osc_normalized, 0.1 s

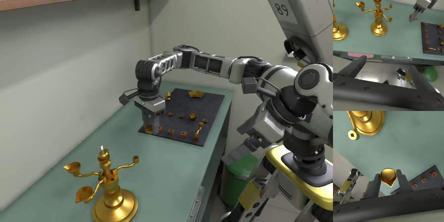R 438 -258 206, 2 0 -100, 36 -93 1, 41. L 313 47 327, 38 -44 -82, -76 -65 -1, 110. Base. Camera 593 381 665, -27 -81 -52, -94 34 -3

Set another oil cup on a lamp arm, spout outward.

[0.096, 0.120, 0.049, -0.005, -0.002, -0.049, 0.44, 0.000, 0.000, 0.000, 0.000, 0.000, 0.000, -1.00, 0.000, 0.000, 0.000]
